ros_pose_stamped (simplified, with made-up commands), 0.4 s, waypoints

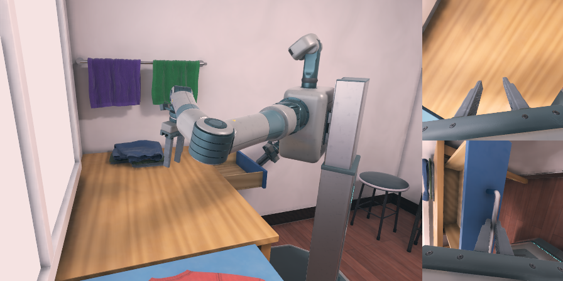R 405 -340 669, 50 62 -60, -38 -47 -80, 12. L 426 456 948, 18 0 -98, 0 -100 0, 52. Base. Camera -229 1247 1335, 50 -82 -28, -85 -53 3
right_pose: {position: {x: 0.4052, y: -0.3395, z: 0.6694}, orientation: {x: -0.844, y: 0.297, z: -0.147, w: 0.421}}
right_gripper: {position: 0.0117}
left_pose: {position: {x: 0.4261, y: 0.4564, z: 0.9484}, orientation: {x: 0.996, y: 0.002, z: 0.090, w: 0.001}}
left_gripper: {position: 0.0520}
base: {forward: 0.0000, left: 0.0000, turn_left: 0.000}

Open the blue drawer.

right_pose: {position: {x: 0.3959, y: -0.3567, z: 0.6681}, orientation: {x: -0.845, y: 0.304, z: -0.146, w: 0.415}}
right_gripper: {position: 0.0007}
left_pose: {position: {x: 0.4260, y: 0.4560, z: 0.9487}, orientation: {x: 0.996, y: 0.002, z: 0.090, w: 0.000}}
base: {forward: 0.0001, left: 0.0000, turn_left: 0.001}
